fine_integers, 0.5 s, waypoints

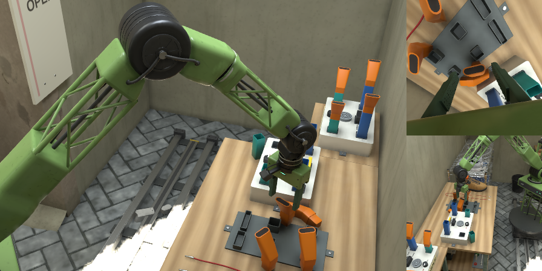R 901 -124 124, 0 0 -100, -31 95 0, 72. Base. Camera 239 -874 1049, 38 72 -58, 89 -46 1
90149,-12381,12398,4852,-31024,-15,7172,0,0,0

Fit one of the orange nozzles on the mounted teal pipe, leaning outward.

90148,-12387,9119,4860,-31026,-12,7172,-3,-4,-3
